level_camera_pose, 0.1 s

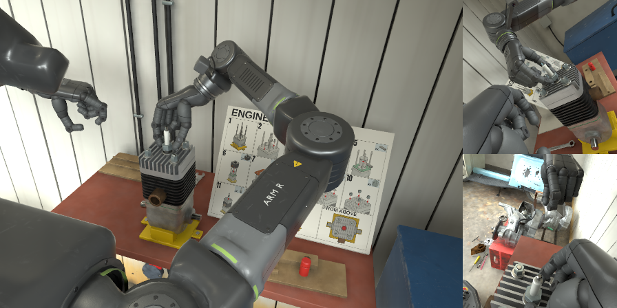R -121 380 662, -16 90 -39, -93 0 37, 13, tips 15 27 124, 15 66 125, 6 44 74, -10 40 66, -21 39 60. L -296 371 695, 37 93 0, -93 37 -2, 17, tips 17 -24 106, 17 -69 108, 6 -44 74, -10 -40 66, -21 -39 59. Base. Camera 633, 3 52 85, 100 -5 0
R470595415484590461407500537013t500500500i500500500m500500500r500500500l500500500 L426593424537593500407537498017t500500500i500500500m500500500r500500500l500500500 B500500500

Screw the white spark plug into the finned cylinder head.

R470595415484591461407500537018t500495500i500505500r500500499 Li500500499l500500499
